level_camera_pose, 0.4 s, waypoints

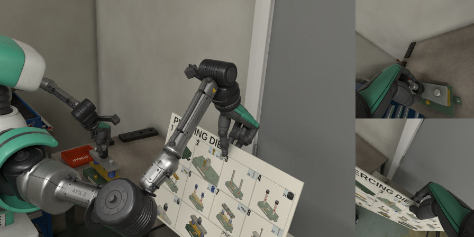R 139 505 930, -14 98 -12, 79 18 59, 0, tips 16 39 124, 25 50 126, 7 51 124, -10 43 56, -22 42 51. L -235 774 1405, 1 100 1, -25 1 -97, 17, tips 14 -24 125, 15 -69 126, 6 -43 74, -10 -41 66, -22 -39 59. Base. Camera 907, 2 42 91, 100 -4 0
R535626483486598488579518559000t500500500i500500500m500500500r500500500l500500500 L441694601501600501475501403017t500500500i500500500m500500500r500500500l500500500 B500500500

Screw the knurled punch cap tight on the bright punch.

R534626483t509536480i492479489m497486491r500499500l501499501 L441694601500600501488501401000t503482495i502518494m500500497r500500497l501500498
